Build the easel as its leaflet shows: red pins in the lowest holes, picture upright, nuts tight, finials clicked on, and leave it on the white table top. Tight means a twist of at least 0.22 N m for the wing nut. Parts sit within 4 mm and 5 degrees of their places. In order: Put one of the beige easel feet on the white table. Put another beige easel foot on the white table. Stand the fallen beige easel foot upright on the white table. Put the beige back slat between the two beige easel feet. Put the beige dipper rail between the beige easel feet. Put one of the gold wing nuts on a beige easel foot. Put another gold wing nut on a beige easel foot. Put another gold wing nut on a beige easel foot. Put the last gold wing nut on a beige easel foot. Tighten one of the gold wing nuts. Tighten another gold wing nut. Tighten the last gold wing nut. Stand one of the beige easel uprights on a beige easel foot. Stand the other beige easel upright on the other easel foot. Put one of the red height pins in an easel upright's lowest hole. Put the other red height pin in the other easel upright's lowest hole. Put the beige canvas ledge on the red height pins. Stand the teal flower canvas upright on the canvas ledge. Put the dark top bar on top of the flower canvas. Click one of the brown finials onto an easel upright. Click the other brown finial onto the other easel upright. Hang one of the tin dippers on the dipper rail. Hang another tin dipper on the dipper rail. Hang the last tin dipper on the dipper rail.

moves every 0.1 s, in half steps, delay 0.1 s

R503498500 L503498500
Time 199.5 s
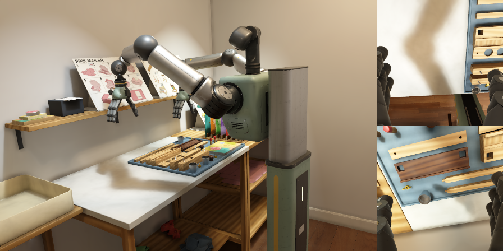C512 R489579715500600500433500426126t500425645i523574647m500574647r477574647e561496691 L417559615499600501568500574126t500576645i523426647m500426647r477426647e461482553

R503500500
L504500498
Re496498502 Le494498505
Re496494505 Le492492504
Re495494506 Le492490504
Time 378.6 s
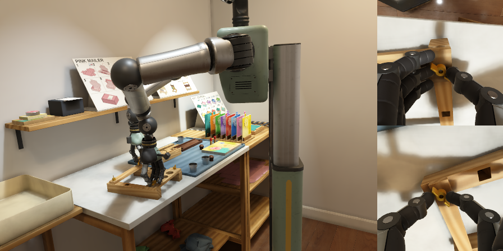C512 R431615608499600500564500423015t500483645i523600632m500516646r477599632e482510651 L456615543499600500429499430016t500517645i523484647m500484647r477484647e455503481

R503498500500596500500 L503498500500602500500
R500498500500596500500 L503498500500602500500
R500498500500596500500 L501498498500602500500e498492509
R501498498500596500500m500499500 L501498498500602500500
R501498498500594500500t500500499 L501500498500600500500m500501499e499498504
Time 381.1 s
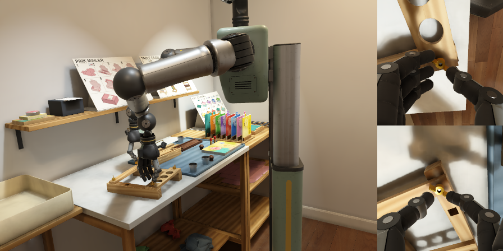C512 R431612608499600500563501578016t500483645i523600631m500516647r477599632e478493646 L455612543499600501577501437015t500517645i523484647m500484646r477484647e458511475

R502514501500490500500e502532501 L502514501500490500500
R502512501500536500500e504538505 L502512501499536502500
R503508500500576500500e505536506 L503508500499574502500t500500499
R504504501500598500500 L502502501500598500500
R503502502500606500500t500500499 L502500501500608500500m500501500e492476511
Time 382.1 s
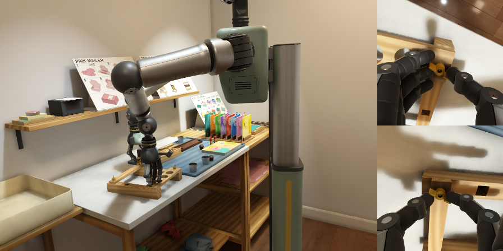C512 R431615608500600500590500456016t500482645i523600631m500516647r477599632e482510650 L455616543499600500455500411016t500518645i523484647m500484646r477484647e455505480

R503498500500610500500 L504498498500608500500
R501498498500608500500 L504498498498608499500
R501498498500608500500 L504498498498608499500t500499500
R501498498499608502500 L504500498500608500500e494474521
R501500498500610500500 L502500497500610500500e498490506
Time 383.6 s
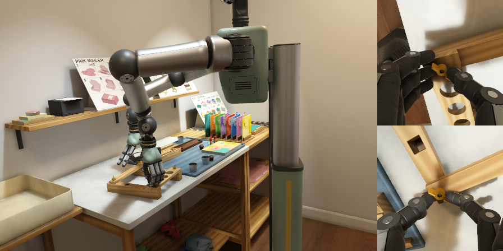C512 R431615608500600500437500422014t500483645i523600631m500515646r477599632e484517651 L456615543500600500422500563015t500518645i523484647m500485647r477484647e454498483

R503484500500394500500 L502488501500396500500t500498499
R503486500500394500500t500499500m500500501e490464497 L502486501500392500500t500499500
R503486500500392500500 L502486501500390500500t500501500
R503486500500392500500 L502486501500392500500
R503490500500390500500 L502492501498390499500e504516495
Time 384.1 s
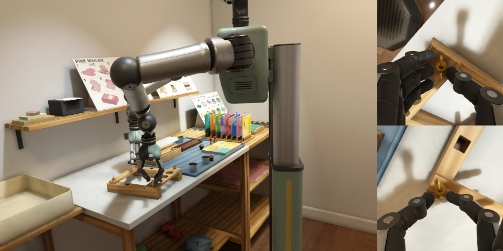C512 R431612608499600500533500406015t500483645i523600631m500515647r477599632e482508651 L456612543500600501405500468015t500517645i523484647m500485647r477484647e456504478

R503494500500392500500 L502496501498392499500
R503498500500392500500 L502498501498392499500
R503498500500392500500 L500500500500392500500
R503498500500392500500 L501500498500392500500
R502498501502390501500e489470482 L501498498498390499500e504518498
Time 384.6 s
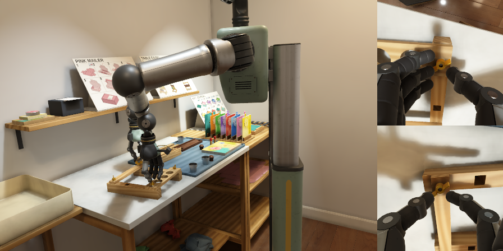C512 R431611608500600500598500479015t500483645i523600631m500515647r477599632e480501650 L455612543500600501478501403015t500517645i523484647m500485647r477484647e458510475

R502498501502390501500 L502498501498390499500
R503498500500392500500 L502498501500392500500e499500504
R502500501500394500500 L503502500500392500500e499496502
R502502501500396500500e495490486 L500502500500396500500
R502508501500414500500e496508492 L503510500498414499500
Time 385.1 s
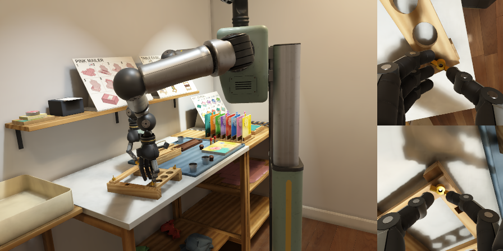C512 R431611608499600500569501572015t500483645i523600631m500515647r477599632e478494646 L455612543500600501571501430015t500517645i523484647m500485647r477484647e458512475

R503516500500442500500e498524496 L503514500498440499500
R502516501500488500500e500528497 L502516501500488500500
R502512501500536500500 L500512500502536501500
R504506501500574500500 L503506500502574501500
R506502499500598500500 L504502501500598503500
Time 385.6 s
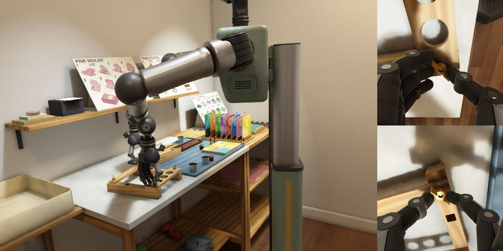C512 R431615608500600500566500575015t500483645i523600631m500515647r477599632e479498646 L455616543500600501574501433015t500517645i523484647m500485647r477484647e459514475

R504500501500606500500 L502498501500606503500e489474514
R504500501500608500500m500500499 L503498500500608500500
R503500500500610500500 L503498500500610500500t500499500
R503500500500610500500t500501499 L504498501500610500500
R503498500500608500500e502524497 L503498500502608501500
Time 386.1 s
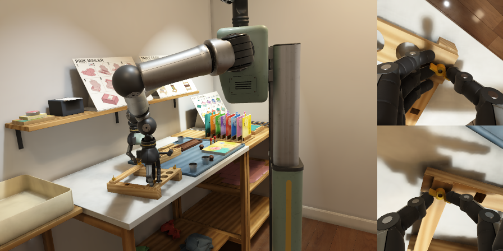C512 R431615608500600500597500474016t500482645i523600631m500516646r477599632e482509650 L455616543500600501474501404016t500518645i523484647m500484647r477484647e456508478

R503498500500608500500 L503498500502610501500
R501498498502608501500t500502499e502518494 L503500500500610500500
R501498498500610500500i500503498m500499500 L504500501500610500500
R501498498499608502500t500505499i500501499m500493498r500502498 L503498500502608501500
R501498498499608502500t500508497i500498502m500487495r500499501 L504498498502608501500
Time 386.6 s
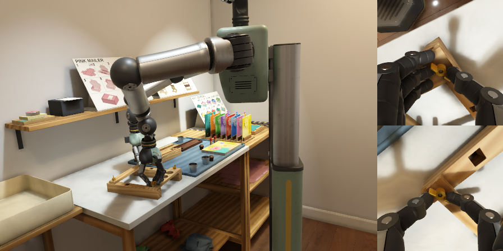C512 R431615608499600500529500404014t500483644i523601630m500515646r477599632e484514651 L455616543500600501404500472016t500518645i523484647m500484647r477484647e455502481

R503498500500610500500t500510497i500494505m500485494r500496503 L504498498500610500500t500498499
R502498501500610500500t500506498i500494505m500491497r500494504e499514492 L503498500500610500500
R502498501500608500500t500503499i500494505m500497499r500494505e496502495 L503498500502608501500e500488510
R502498501500594500500t500502500i500494505m500499500r500493504e496498495 L503498500502594501500e501506496
R502492501500520500500t500501500i500497502m500501501 L503494500500520500500t500497499
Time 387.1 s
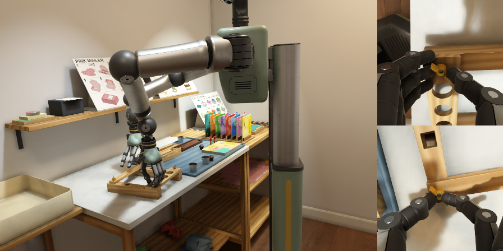C512 R431616608500600500436500423006t500487644i523594637m500510645r477591638e484518651 L456616543500600501424499565016t500518645i523484647m500484647r477484647e454499483

R503488500502436501500t500500501i500500499m500501501r500498501 L503488500500436500500
R503484500500398500500i500503498r500502499 L503484500500398500500
R503484500500392500500t500496501i500510492m500504501r500515489e490466497 L503486500498392499500t500499500
R504484498500390500500i500509492m500505501r500513490e488464493 L500486500498390499500t500501501
R503486500500390500500i500505496m500504501r500510492e491466496 L499486502497390500500
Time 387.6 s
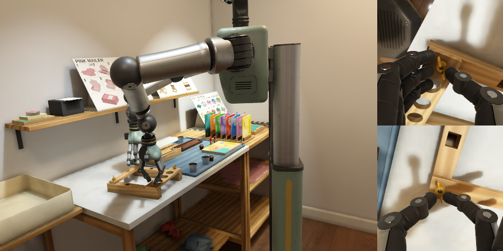C512 R431612608499600500513500401011t500485645i523599633m500514646r477599632e483510651 L456613543500600501401500488014t500516645i523484647m500485647r477484647e456503478

R503492500500392500500i500504496 L502492501500392500500e504514495
R504496501500392500500t500499500 L503498500500390500500e502510497
R503496500500392500500i500504496 L501498498498392499500
R503498500500390500500i500502498 L502498501498392499500
R502498501500392500500 L502498501500392500500
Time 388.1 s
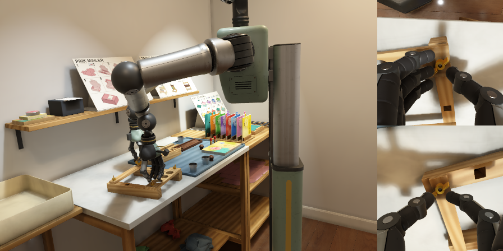C512 R431611608499600500592500460014t500483645i523599633m500515646r477603629e481502650 L456612543500600501459501409015t500517645i523484647m500485647r477484647e457508476

R502498501502392501500 L502500501500390500500e505520496
R503498500502392501500i500502498 L500498500500392500500
R503498500500390500500 L500498500500392500500e504514498
R502500501501390498500 L501502498498390499500e503512500
R502504501500396500500i500503498e491488483 L502504501498394499500
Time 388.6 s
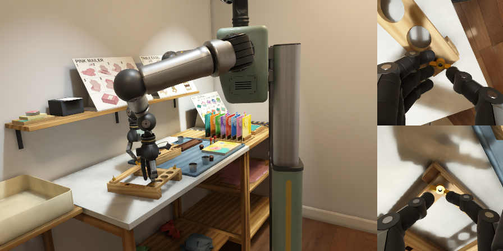C512 R431611608500600500581500558015t500483645i523596635m500515646r477603629e478494646 L455612543500600501557501418015t500517645i523484647m500485647r477484647e458512475

R502510501500416500500e499506492 L503508500500414500500
R502514501500442500500i500504497e501518496 L503514500500442500500
R503514500500490500500i500505496e501526498 L502514501500490500500
R503510500500538500500 L503512500500536500500
R504508501500574500500 L503508500502574501500
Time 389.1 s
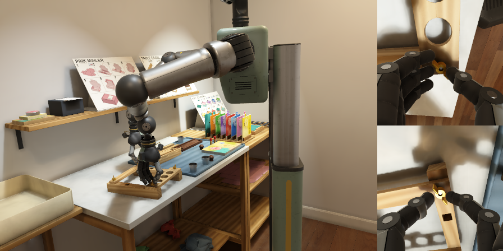C512 R431615608500600500560500580015t500483645i523602630m500515646r477603629e479498646 L455616543500600501579500439015t500517645i523484647m500485647r477484647e459516475

R503502500499596502500 L502502501502598501500e492480511
R503500500500606500500 L503500500500608503500t500500499
R502500501500608500500 L502498501500608503500
R503500500502608501500 L503498500500608500500e492476511
R503500500500610500500 L503500500500610500500
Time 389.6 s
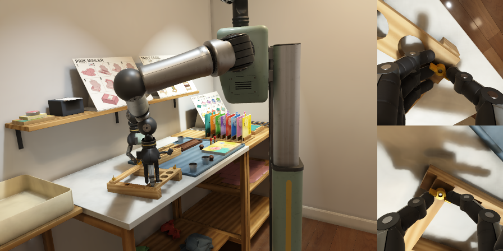C512 R431616608499600500600501495016t500483645i523603629m500516647r477603629e481507650 L455616543500600501494501400016t500518645i523484647m500484647r477484647e457510477

R503498500500610500500e504524498 L503498500500610500500
R503498500500608500500m500499500 L503498500500608500500t500499500
R503500500500610500500e504522498 L503498500502610501500e492472517
R503500500499608502500 L503498500502608501500
R501498498499608502500 L504498498502608501500
